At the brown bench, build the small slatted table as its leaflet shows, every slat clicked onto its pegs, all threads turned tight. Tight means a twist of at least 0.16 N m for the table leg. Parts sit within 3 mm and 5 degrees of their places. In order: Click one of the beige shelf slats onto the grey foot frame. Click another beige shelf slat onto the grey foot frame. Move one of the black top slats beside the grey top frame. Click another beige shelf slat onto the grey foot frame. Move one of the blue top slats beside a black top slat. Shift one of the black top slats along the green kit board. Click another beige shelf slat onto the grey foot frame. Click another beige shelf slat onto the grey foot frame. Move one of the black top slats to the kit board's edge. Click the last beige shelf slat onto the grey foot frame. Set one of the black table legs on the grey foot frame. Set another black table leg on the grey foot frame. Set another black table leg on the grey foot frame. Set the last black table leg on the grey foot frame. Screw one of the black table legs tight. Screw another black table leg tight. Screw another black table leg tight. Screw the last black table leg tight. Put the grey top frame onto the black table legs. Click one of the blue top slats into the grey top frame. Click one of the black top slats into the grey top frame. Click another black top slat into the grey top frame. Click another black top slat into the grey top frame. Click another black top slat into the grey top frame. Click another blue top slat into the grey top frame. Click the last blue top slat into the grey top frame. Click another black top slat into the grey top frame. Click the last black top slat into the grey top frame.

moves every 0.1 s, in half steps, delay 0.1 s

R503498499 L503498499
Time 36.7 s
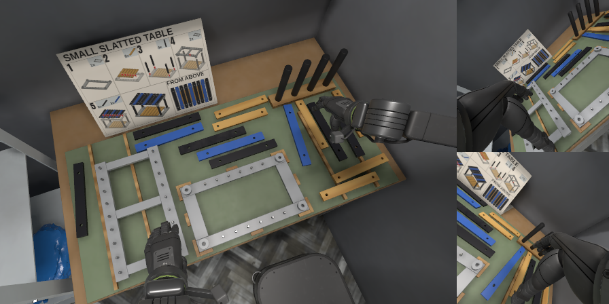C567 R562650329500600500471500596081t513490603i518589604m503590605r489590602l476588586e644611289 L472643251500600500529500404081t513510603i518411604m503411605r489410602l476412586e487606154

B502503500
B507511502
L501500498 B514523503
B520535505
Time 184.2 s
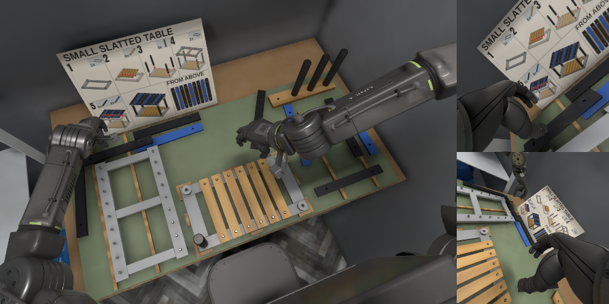C567 R516651314500600499423500563048t512509605i520569605m506570605r492534555l482533550e601573311 L407677332500600500534500406038t513486604i520435605m506436605r491466555l481466549e418621235

R588500634503492499500e582540472
R585500635503492499500e559532477
R586500633502492501500e543526482
R584498633502492501500e525524490
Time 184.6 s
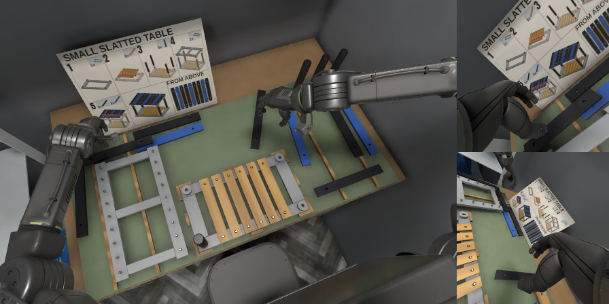C567 R530651337500600499420501560048t512509605i520569605m506570605r492534555l482533550e617580306 L407677332500600500534500406038t513486604i520435605m506436605r491466555l481466549e418621235

R586498633502492501500
R586498633503492499500
R586498633503492499500
R584498633503490499500
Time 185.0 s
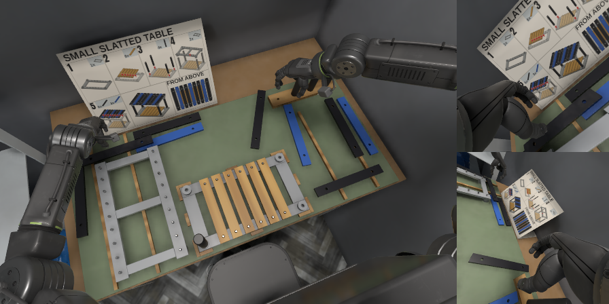C567 R544651360500600499417500556048t512509605i520569605m506570605r492534555l482533550e621584305 L407677332500600500534500406038t513486604i520435605m506436605r491466555l481466549e418621235

R578500626
R573500616503492499500
R555508588
R536516558502494501500
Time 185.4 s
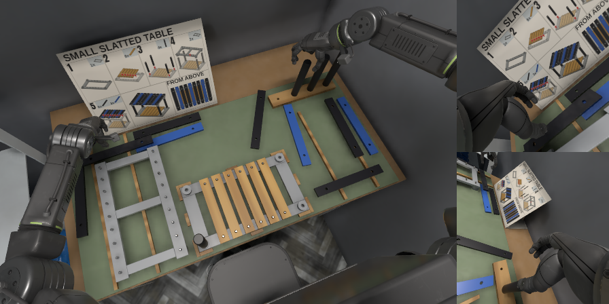C567 R558651382500600500415500553048t512509605i520569605m506570605r492534555l482533550e616592308 L407677332500600500534500406038t513486604i520435605m506436605r491466555l481466549e418621235

R518518528
hold
R503502499501500498500
hold
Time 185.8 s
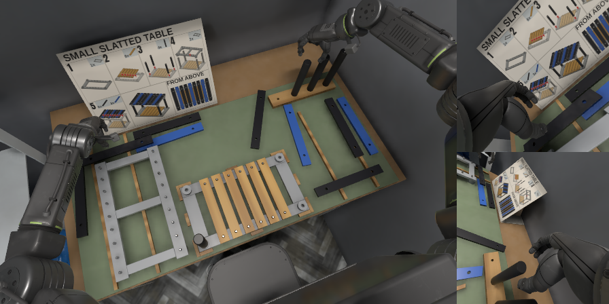C567 R563654390500600500414500551048t512509605i520569605m506570605r492534555l482533550e610596311 L407677332500600500534500406038t513486604i520435605m506436605r491466555l481466549e418621235

hold
hold
hold
hold
R497498497
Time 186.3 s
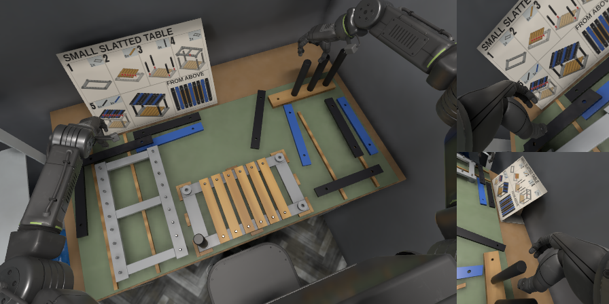C567 R563654390500600500414500551048t512509605i520569605m506570605r492534555l482533550e610596311 L407677332500600500534500406038t513486604i520435605m506436605r491466555l481466549e418621235

R496498494
hold
R499498496
hold
